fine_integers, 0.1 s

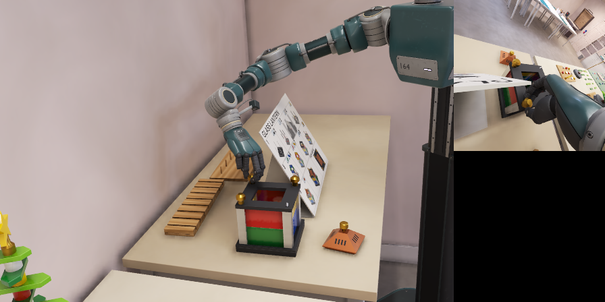R 577 -142 161, 0 1 -100, -2 100 1, 14, tips 7 34 123, 25 63 125, 6 64 125, -10 43 56, -22 42 51. Base. Camera 1222 891 714, -45 -81 -36, -85 51 -9
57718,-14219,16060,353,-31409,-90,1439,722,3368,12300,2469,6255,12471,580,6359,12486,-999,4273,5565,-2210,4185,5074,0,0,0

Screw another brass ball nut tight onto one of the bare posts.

57628,-14098,16115,-3355,-31275,-92,53,1233,6413,10950,2194,4993,12001,561,4878,11874,-1011,4261,5573,-2147,4124,5121,10,-2,-1
